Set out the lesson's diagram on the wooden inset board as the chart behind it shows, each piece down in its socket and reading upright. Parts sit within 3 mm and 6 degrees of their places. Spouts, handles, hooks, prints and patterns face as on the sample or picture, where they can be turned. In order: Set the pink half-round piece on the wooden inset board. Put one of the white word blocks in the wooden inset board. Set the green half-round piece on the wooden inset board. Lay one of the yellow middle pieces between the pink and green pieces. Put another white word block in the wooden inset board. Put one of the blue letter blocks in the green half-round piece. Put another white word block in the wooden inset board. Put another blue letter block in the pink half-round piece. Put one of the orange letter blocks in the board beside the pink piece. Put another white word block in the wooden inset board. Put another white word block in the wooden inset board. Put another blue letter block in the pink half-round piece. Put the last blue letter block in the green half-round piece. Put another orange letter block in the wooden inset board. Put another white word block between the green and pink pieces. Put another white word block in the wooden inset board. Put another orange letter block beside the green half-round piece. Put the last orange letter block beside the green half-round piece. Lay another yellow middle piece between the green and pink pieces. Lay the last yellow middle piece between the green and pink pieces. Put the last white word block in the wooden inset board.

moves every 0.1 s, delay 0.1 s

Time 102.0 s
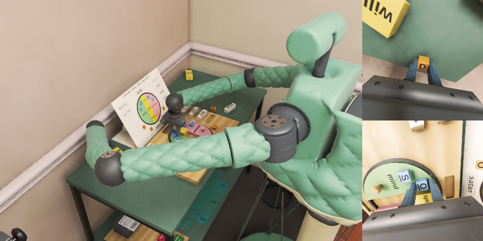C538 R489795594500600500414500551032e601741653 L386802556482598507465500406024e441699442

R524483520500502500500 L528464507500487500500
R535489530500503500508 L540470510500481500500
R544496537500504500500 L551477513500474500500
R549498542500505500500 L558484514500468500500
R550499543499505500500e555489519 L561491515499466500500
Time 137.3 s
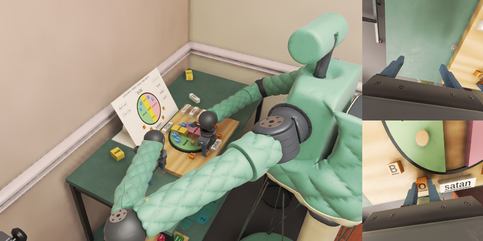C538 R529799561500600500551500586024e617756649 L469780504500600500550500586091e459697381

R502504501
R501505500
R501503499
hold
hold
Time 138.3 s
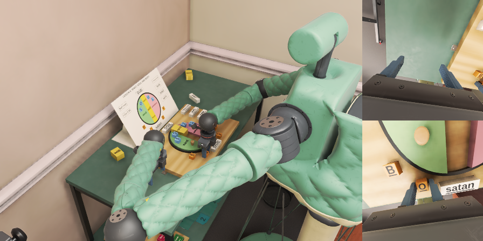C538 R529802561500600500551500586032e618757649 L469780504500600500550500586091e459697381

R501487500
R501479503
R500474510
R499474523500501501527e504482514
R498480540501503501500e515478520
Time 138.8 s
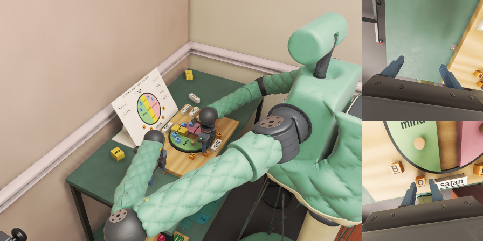C538 R528793564500600500551500586032e617754651 L469780504500600500550500586091e459697381

R497487555501506501500e525478521
R495493563501508502500e531480520
R495496566502509503500e531481518
R495498568503510504500
R495499568503511503500
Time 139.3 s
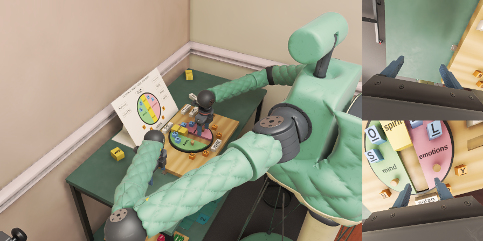C538 R526788595497600503561500579059e631743661 L469780504500600500550500586091e459697381

R495499567503511503500
R495499568503511503500
R495499567503510503500e517486508
R495498568503510503500e514486507
R495498569503510503500e511488506
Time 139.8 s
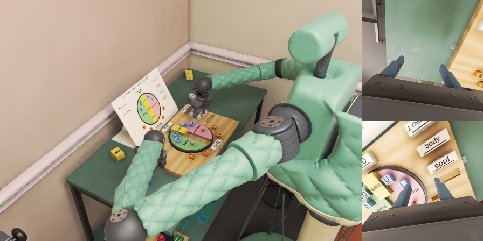C538 R523788631493599509576500565059e646735667 L469780504500600500550500586091e460697381

R495498566503510503500e507491504
R495498568504511503500e504492504
R495498568504511502500e500493503
R496499567504510502500e497495502
R496498568504510502500e494495502
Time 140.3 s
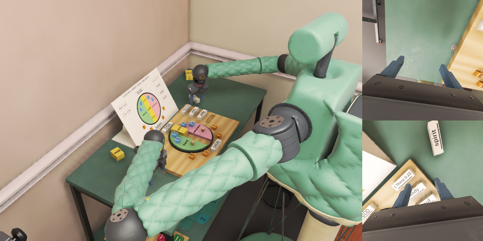C538 R520788667491598516587500550059e651729670 L469780504500600500550500586091e460697381

R496499568504510502500e490497501
R495498566504510502500e486499500
R495498566504510502500e482498500
R495498566504510502500e478498500
R495498568504511502500e474497500
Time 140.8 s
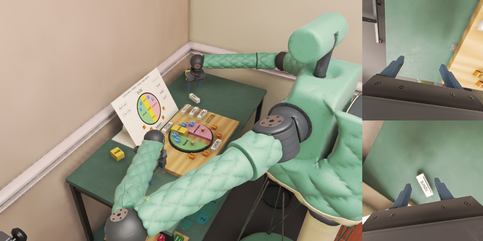C538 R518788704492597524595500533059e648726671 L469780504500600500550500586091e460697381

R495498567504511501500
R495498566505510501500
R495498567505510501500
R496499564504509501500
R496499561504507501500
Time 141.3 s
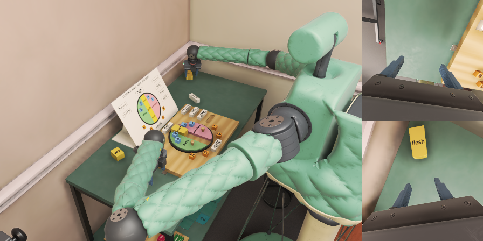C538 R516788740496595531599500514059e636724671 L469780504500600500550500586091e460697381

R496501552503505500500e449492492
R496504540502503500500e451492490
R497507527
R499509515
R500509505501500500500
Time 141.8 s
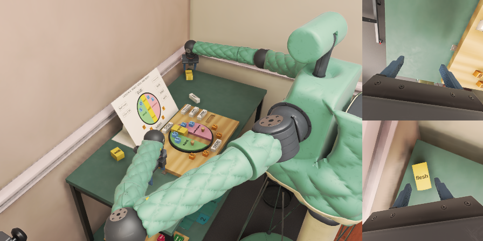C538 R514791763498594534600500507059e617720668 L469780504500600500550500586091e460697381

R501506500
hold
R500499499
hold
hold
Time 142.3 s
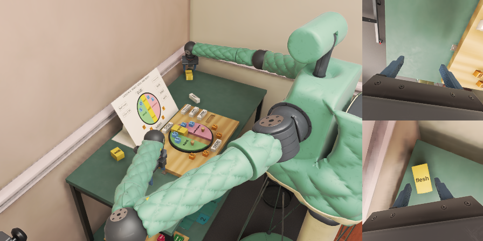C538 R514793764498594534600500507059e615721667 L469780504500600500550500586091e460697381

R500502500
R500506502
R500512503
R501515505
R501515505
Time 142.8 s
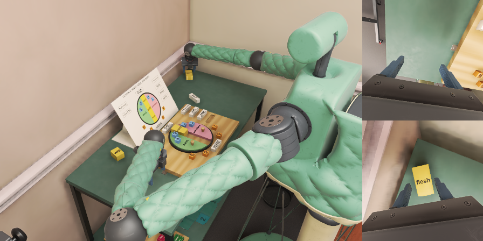C538 R513797765498594534600500507059e611722666 L469780504500600500550500586091e460697381

R501511504
R502507502
R502503500
hold
R502499499
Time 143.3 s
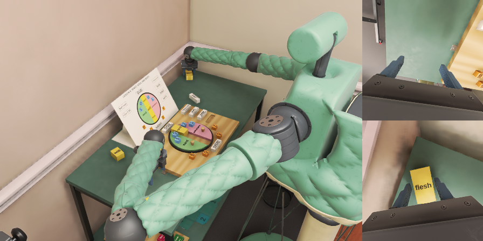C538 R513803768498594534600500507059e606723663 L469780504500600500550500586091e460697381

R501498499500500500460
R501498498500500500460
R502498498500500500460
R503498499500501500490
R502498499500501501490
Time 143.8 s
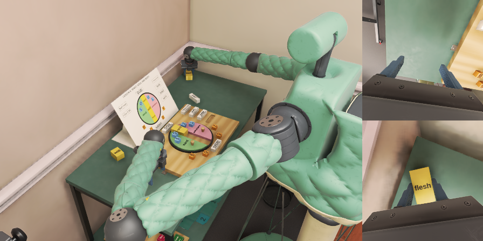C538 R513803767498594534600499507045e606723663 L469780504500600500550500586091e460697381

R502498499500500501490
hold
hold
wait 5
R501498497
hold
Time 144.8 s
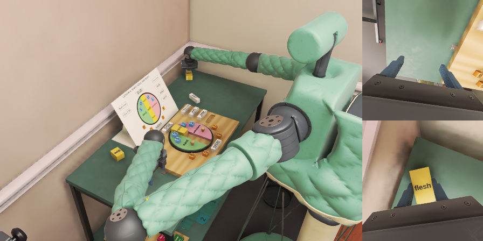C538 R513803767498594534600500506045e606723663 L469780504500600500550500586091e460697381

hold
hold
R502491499 L496499505500500500468
R502483498 L490500512
R502472493500499500500 L482502522500502500500
R502465485500498500500e514491508 L474503530500504500500
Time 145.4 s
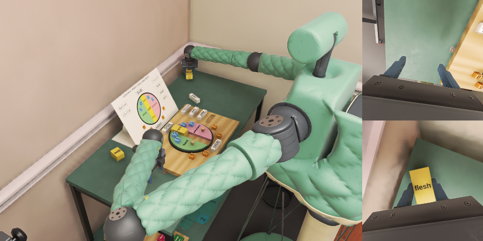C538 R514800767498594534600500506045e608723664 L467780507500600500550500586072e458697383

R504462472500496500500e528492512 L466503539500506500500
R505464457499494500500 L460504546500507501500e478510551
R505473444499491500500 L457505549500508501500
R505482438499490500500 L456504549500508501500
R505490437499489500500 L457505548500508500500
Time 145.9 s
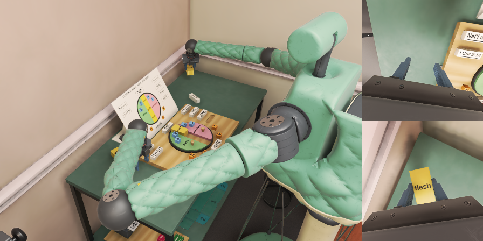C538 R514783749495594535599500516045e630720671 L448783528500600500560500580059e450702404

R506493434499489500500 L455505549501508501500e486510558
R506496435499489500500 L456505548501508501500e488507558
R505498434499489500500e517503500 L457505547501508501500
R505498435499490500500 L463506541500507501500
R506499434499490500500 L469508534500505501500
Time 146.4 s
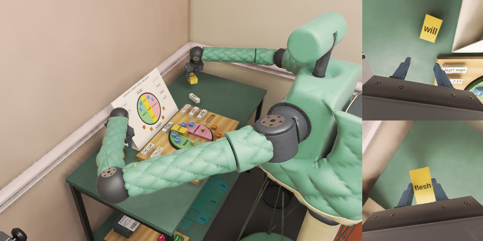C538 R516780716488594533594500535045e648722672 L425786554501600500571500571059e444706431

R505499433499489500500 L478510524
R505498432500489500500 L486511515501501501500
R505498433500489500500e501506498 L493511505
R505498433500489500500e499506498 L498509500
R505498432499489500500e496508497 L500504499
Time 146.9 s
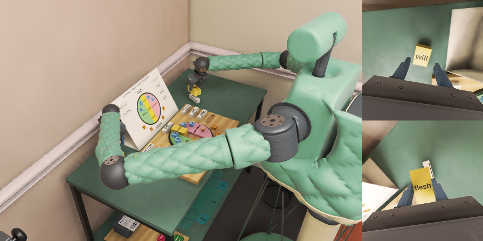C538 R519780682482594530585500552045e656724671 L414792567500600500574500567059e443709445

R505499435499489500500e493510496
R505500433499489500500e490511496
R505499434500489500500e487511496
R505498435500489500500e485512495
R505499434500489500500e482513494
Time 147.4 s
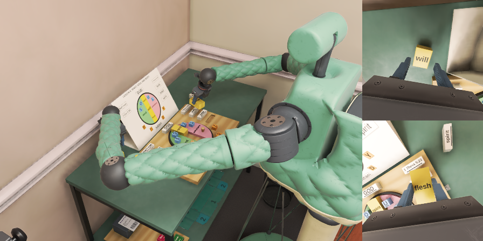C538 R521780647477594526573500568045e655727670 L414794567500600500574500567059e443710445

R505500433499489500500e479515493 L501499499
R505499434499489500500e477515493
R506499436500490500500
R506498437500491500500
R506500439500492500500
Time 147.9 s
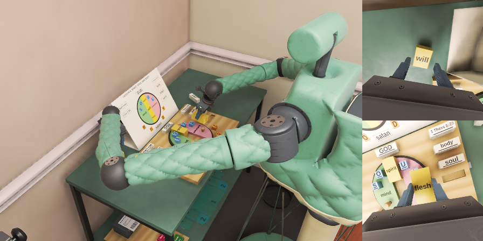C538 R523781613472594520558500581045e646734667 L414794566500600500574500567059e443710445

R505503446500494500500
R504508459e477516489
R503513473
R503516486499499500500
R502518496
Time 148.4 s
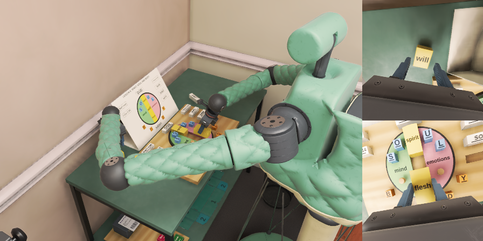C538 R525784587470594518551500586045e634744661 L414794566500600500574500567059e443710446

R502514501500500500500
R502509500
R501504500
hold
hold
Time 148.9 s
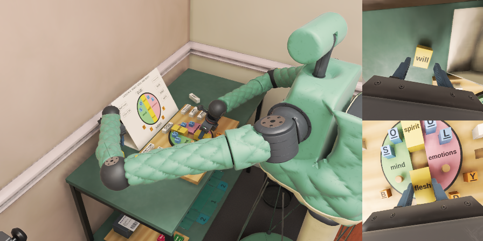C538 R525791586470594518551500586045e635747660 L414794566500600500574500567059e443710445

hold
hold
hold
hold
R502499501
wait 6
R501500500 L501502500
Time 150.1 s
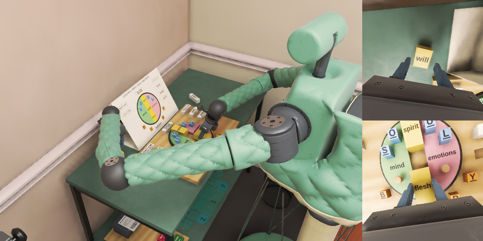C538 R525791587470594518551500586045e636747660 L414794566500600500574500567059e443710445

R501501500500499500500 L501506500500501500500
R501503499 L501512499
R501504500 L501516499
R501506500 L501516499
R502506500 L501513500
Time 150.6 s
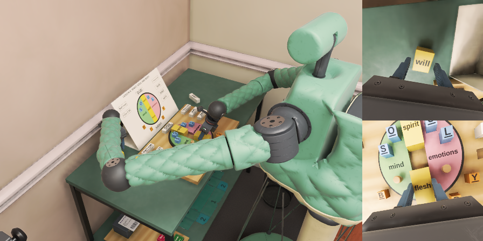C538 R525793587470594517550500586045e636747659 L414800566500600500575500566059e444713446

R502507499 L501508500
R503507499 L501504500
L501500499
hold
R501499500
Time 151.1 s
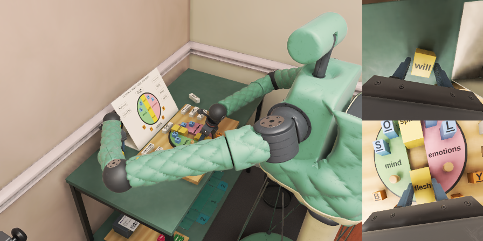C538 R525797586470594517550500587045e637749659 L414804566500600500575500566059e444715447

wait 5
L501498499
hold
hold
hold
R501499500500500500510 L501498500500500500460
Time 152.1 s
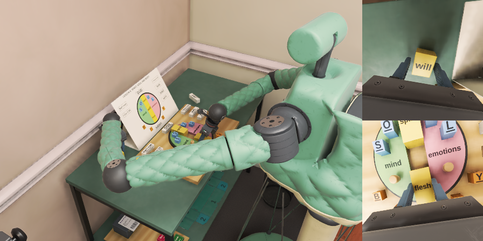C538 R525797586470594517550500587045e637749659 L414804566500600500575500566059e444715447

R501499500500500500509 L501498500500500500460
L501498500500500500460
L502498500500500500490
L502498500500500500490
L501498500500500501490
hold
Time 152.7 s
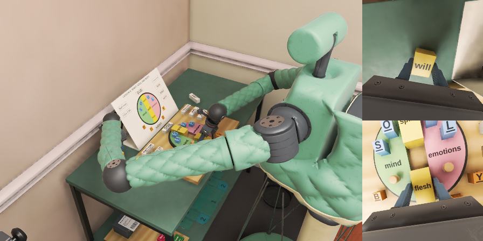C538 R525797587471594517550500587054e637749659 L414804566500600500575500566045e444715447

hold
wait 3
R501492500e496495502 L501491500
R501484501e495492504 L502482499
R501480507e498489506 L504470498500499500500
R500481516500501500500 L508461497
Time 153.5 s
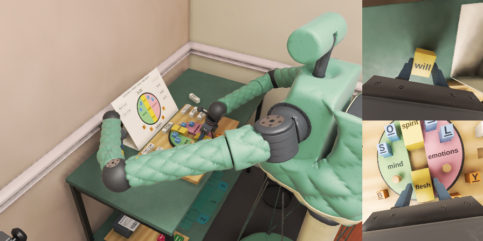C538 R525793587471594517550500587054e636747659 L414799566500600500575500567045e444713446

R499485531499503498500 L516459494500498500500
R499491544498505497486 L526464489500496500500
R498496556497506496500 L537476484500495499500
R498498561496507495500e518480511 L547489484499496499500e501497486
R498499565496508495500e515480510 L556496493499496500500
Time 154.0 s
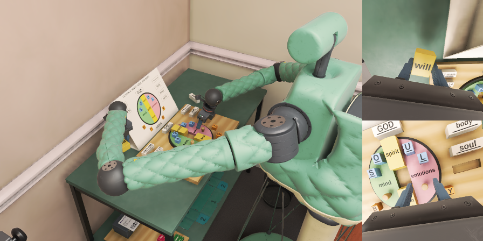C538 R524788608477596516556500583041e643739665 L426783560500600501570500571045e443706437

R497499566497509495500e513483509 L562498505500495500500
R498500563496508495500e507487506 L563500517500494499500
R497499564496508495500e504488505 L561500524500494499500
R498499563496508495500e500491504 L558499529500495500500
R497499562496509496500e497493503 L557498530500495500500
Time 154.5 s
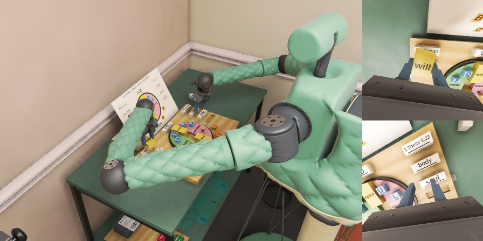C538 R523788643488599511568500573040e651729669 L458783566500600500563500578045e443709440

R497498562496509496500e493493503 L557498531500495500500
R497498562496508496500 L558498531500495499500
R497499560496507496500 L556499530500495499500
R497499558496507496500 L556499530500495500500
R496501552497506497500 L556500530500495500500
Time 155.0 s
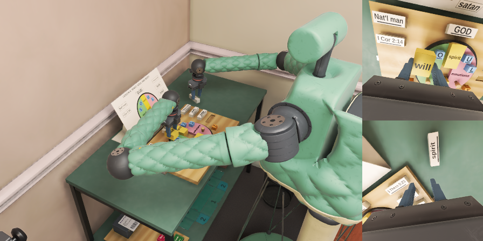C538 R521789677497600503579500562040e650725671 L488783583500600500555500583045e445715462

R497505541498505498500 L551501528501496500500e512512547
R498510528 L542505522501497500500
R499511517 L531509515
R500510506501500500500 L517514507
R500507500 L506516502
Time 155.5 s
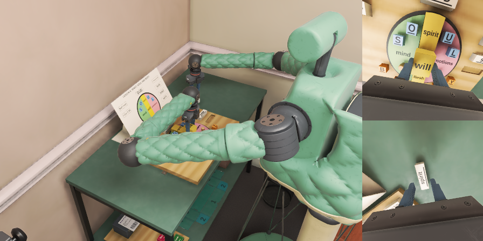C538 R520794695500600500582500557040e645725671 L511786595500600500551500586045e451722483

R500503498 L501514499
L500510498
hold
L500500499
hold
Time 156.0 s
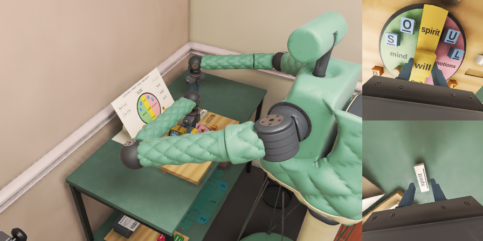C538 R520795695500600500582500557040e645726670 L511792595500600500551500586045e453726484

hold
hold
L500498498500499500500
R499498498
R498498497 L501499499500500500500
hold
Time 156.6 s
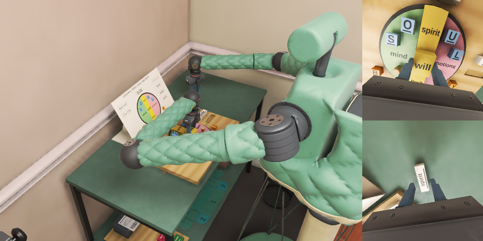C538 R520795694500600500582500557040e645726670 L511792595500600500550500587045e453726484

hold
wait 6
L499499498
hold
hold
L500498498
